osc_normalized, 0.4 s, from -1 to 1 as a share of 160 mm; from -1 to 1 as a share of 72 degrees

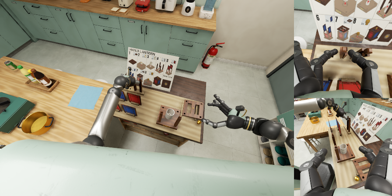R 400 -285 305, 42 83 -37, 90 -44 2, 85, tips 0 -52 145, 23 100 131, 0 50 147, -23 100 131. L 690 163 165, 68 -14 -72, -20 -98 0, 27, tips 0 23 145, 23 -102 129, 0 -21 146, -23 -100 131. Base. Head 6 58. Camera 122 4 850, 52 5 -85, 10 -100 0

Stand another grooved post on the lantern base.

[0.000, 0.000, 0.000, 0.000, 0.000, 0.000, -0.35, 0.000, 0.000, 0.000, 0.000, 0.000, 0.000, 0.000, 0.000, 0.000, 0.000, 0.000, 0.000, 0.000, 0.000, 0.000, 0.000, 0.000, 0.000, 0.78, 0.000, -0.038, 0.000, 0.000, 0.000, 0.000, 0.000, 0.032, 0.000, 0.000, 0.007, 0.007, 0.000, 0.000, 0.000, 0.000, 0.000]
